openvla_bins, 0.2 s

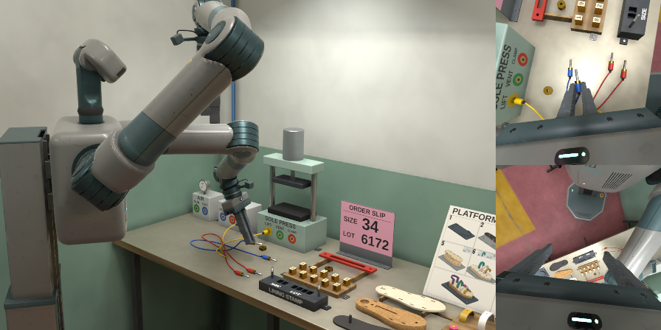R -100 -132 1523, -1 97 23, -25 -23 94, 128. L 7 271 2097, 34 94 7, -42 22 -88, 14. Base. Camera 832, 0 -97 -23

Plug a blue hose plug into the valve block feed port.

128 128 128 128 128 128 255 110 117 147 128 101 122 0 128 128 128
